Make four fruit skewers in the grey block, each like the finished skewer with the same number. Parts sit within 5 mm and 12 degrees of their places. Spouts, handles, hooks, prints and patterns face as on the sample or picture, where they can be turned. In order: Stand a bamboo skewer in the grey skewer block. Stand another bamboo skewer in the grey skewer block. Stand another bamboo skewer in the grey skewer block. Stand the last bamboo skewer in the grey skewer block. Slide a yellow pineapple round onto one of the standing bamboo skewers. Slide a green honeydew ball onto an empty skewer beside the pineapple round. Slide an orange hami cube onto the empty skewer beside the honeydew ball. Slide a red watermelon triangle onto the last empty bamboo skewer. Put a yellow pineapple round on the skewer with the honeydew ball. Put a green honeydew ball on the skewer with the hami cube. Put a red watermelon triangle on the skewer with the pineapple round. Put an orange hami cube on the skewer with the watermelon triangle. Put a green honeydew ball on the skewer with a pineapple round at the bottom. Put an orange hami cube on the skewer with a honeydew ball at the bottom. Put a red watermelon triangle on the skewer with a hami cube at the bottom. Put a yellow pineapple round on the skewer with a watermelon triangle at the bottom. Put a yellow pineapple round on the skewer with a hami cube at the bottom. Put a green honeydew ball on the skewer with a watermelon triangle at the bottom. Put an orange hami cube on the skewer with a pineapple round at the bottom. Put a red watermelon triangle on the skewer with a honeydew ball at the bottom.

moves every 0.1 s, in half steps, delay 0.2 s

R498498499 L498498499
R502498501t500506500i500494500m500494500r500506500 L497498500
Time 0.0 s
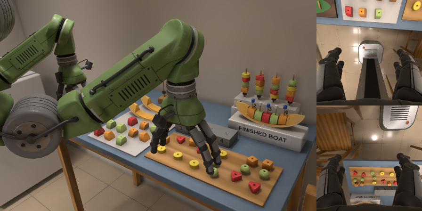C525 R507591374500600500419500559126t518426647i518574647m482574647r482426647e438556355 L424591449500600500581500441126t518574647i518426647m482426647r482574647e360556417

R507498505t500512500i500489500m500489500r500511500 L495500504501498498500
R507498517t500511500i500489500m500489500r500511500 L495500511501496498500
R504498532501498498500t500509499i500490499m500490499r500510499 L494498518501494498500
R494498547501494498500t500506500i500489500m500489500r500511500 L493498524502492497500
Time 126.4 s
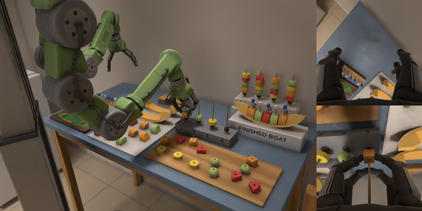C525 R520623495525592530423500564020t518482646i518518646m482507642r482493642e453595426 L441601598508598519599490508126t518574647i518426647m482426647r482574647e411578525

Rt500498500i500502500m500502500r500498500
Rt500498500i500502500m500503500r500497500
Rt500497500i500503500m500503500r500497500
Rm500503500r500497500
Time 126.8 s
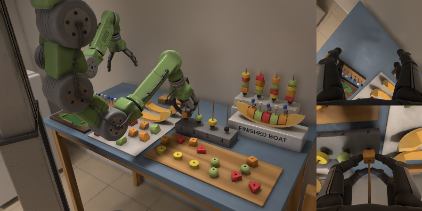C525 R520623495525592530423500564024t518480646i518520646m482508642r482492642e453595426 L441601598508598519599490508126t518574647i518426647m482426647r482574647e411578525

R498496498t500499500i500501500m500509502r500491502
R500490498i500501500m500510503r500490503
R500482498m500510503r500490503
R500468498t500499500m500506502r500494502
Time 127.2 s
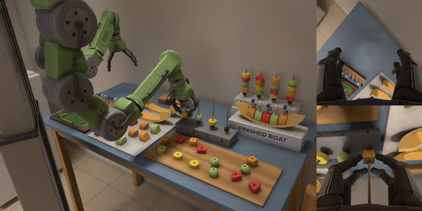C525 R520623495525592530423500564029t518477646i518523646m482512643r482488643e453595426 L441601598508598519599490508126t518574647i518426647m482426647r482574647e411578525

R498452498m500504501r500496501
R498434496m500502501r500498501
R502422494t500500501
R509420489
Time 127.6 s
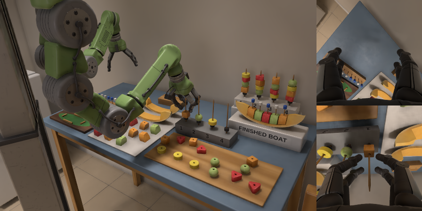C525 R520617495525592530423500564031t518477646i518523646m482522646r482478646e454593428 L441601598508598519599490508126t518574647i518426647m482426647r482574647e411578525

R513424481
R520438471500502500500
R529454462500506500500t500497499i500503500m500503500r500497500
R536468448500510500500t500495499i500505500m500505500r500495500
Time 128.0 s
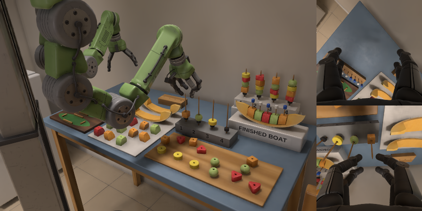C525 R521600492525592530423500564031t518476647i518523646m482523646r482477646e459587431 L441601598508598519599490508126t518574647i518426647m482426647r482574647e411578525

R540480439500516500500t500495500m500505500r500495500
R545494431498524500500
R545506427498530500500
R541514427500534500500
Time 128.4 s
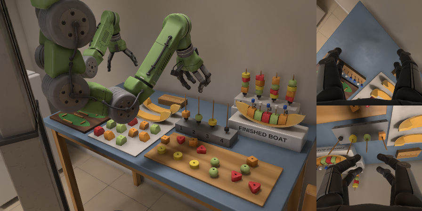C525 R529592482527592529428499570039t518472646i518527646m482527647r482473647e463583430 L441601598508598519599490508126t518574647i518426647m482426647r482574647e411578525

R539520427500536498500
R535522428498536498500
R531524428498536500500
R529526426500536500500
